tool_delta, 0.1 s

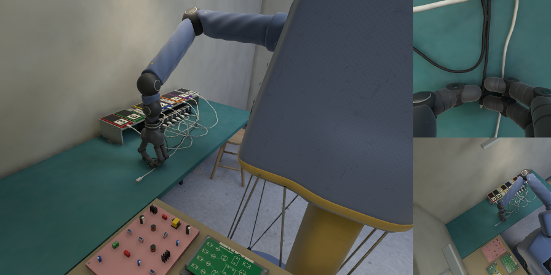R -214 625 845, -5 100 -5, 88 2 -48, 3, tips 0 -13 159, 15 12 160, -15 13 160. Base. Camera 629, 3 49 87, 100 -5 0

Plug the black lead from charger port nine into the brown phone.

R500500501500500500497t500503500i500495500m500500500 B500500500
